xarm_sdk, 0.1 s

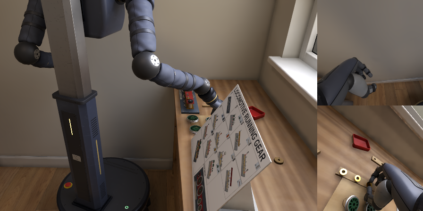R 141 -595 770, 2 -4 -100, 30 -95 5, 4, tips 17 32 107, 18 59 109, 7 44 67, -9 41 60, -21 40 54. L 203 317 749, 0 0 -100, -70 -72 0, 10, tips 15 -29 124, 15 -64 126, 6 -44 74, -10 -40 66, -22 -39 59. Base. Camera -894 -719 1418, 80 34 -49, 40 -92 1
right.set_servo_cartesian([140.9, -595.2, 769.7, 177.3, -0.3, 17.8])
right.set_gripper_position(39)
right.move_thumb(17.5, 32.1, 106.8)
right.move_index(18.1, 59.2, 108.5)
right.move_middle(6.8, 43.7, 67.4)
right.move_ring(-9.5, 40.8, 60.2)
right.move_little(-21.1, 40.3, 54.2)
left.set_servo_cartesian([203.4, 316.9, 749.1, 179.8, -0.1, -44.2])
left.set_gripper_position(89)
left.move_thumb(14.8, -29.0, 124.1)
left.move_index(15.0, -64.2, 125.6)
left.move_middle(6.0, -43.7, 74.5)
left.move_ring(-10.0, -40.3, 66.0)
left.move_little(-21.6, -38.8, 59.5)
base.move(0.0, 0.0, 0.0)

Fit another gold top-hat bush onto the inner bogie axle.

right.set_servo_cartesian([141.1, -595.8, 773.1, 177.3, -0.3, 17.8])
right.set_gripper_position(0)
right.move_thumb(17.5, 34.0, 105.5)
right.move_index(18.3, 55.3, 107.1)
right.move_middle(6.7, 43.7, 67.6)
right.move_ring(-9.6, 41.1, 60.2)
right.move_little(-20.5, 40.2, 54.4)
left.set_servo_cartesian([203.5, 316.8, 749.2, 179.8, -0.1, -44.2])
left.move_thumb(14.8, -28.5, 124.2)
left.move_index(15.2, -63.9, 124.7)
left.move_middle(5.9, -43.7, 73.7)
left.move_ring(-10.0, -40.3, 66.1)
left.move_little(-21.3, -39.1, 59.0)
